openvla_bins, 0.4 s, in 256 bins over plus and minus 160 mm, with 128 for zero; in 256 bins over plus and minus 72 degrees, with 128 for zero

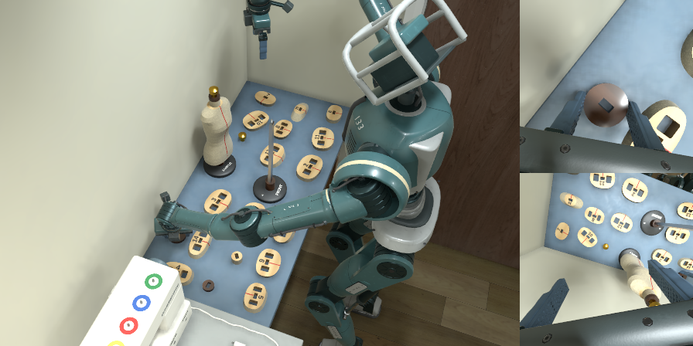R -1 -398 1755, 1 62 78, 17 77 -61, 110. L -265 194 1837, -3 35 93, 100 -7 6, 56. Base. Camera 1567, 0 -63 -78

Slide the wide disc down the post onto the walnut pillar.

128 128 128 128 128 128 255 129 116 116 128 129 129 108 128 128 128
